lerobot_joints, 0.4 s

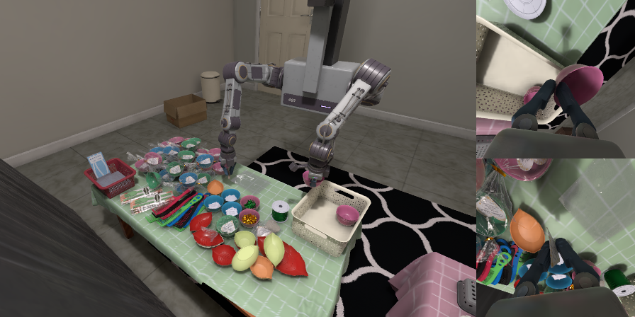R joints 110 10 12 92 16 -18 118, 408 -229 95, 0 0 -100, -78 62 0, 1. L joints 122 5 20 99 18 -38 -74, 361 149 171, -25 -7 -97, -93 -27 26, 1. Torso joints 183. Base. Camera 1141 328 770, -69 -47 -55, -56 83 -1
{"right_j1.pos": 110.1, "right_j2.pos": 10.3, "right_j3.pos": 12.2, "right_j4.pos": 91.8, "right_j5.pos": 15.7, "right_j6.pos": -18.0, "right_j7.pos": 118.2, "right_grip.pos": 2, "left_j1.pos": 121.8, "left_j2.pos": 5.2, "left_j3.pos": 20.3, "left_j4.pos": 99.2, "left_j5.pos": 17.5, "left_j6.pos": -37.6, "left_j7.pos": -74.0, "left_grip.pos": 1, "t1.pos": 182.6, "forward.pos": 0.0, "left.pos": 0.0, "turn_left.pos": 0.0}

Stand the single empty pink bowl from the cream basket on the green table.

{"right_j1.pos": 110.1, "right_j2.pos": 10.3, "right_j3.pos": 12.2, "right_j4.pos": 91.9, "right_j5.pos": 15.7, "right_j6.pos": -17.9, "right_j7.pos": 118.2, "right_grip.pos": 0, "left_j1.pos": 116.1, "left_j2.pos": -8.6, "left_j3.pos": 31.6, "left_j4.pos": 88.8, "left_j5.pos": 19.5, "left_j6.pos": -40.2, "left_j7.pos": -60.4, "left_grip.pos": 0, "t1.pos": 182.6, "forward.pos": 0.0, "left.pos": -0.1, "turn_left.pos": 0.0}
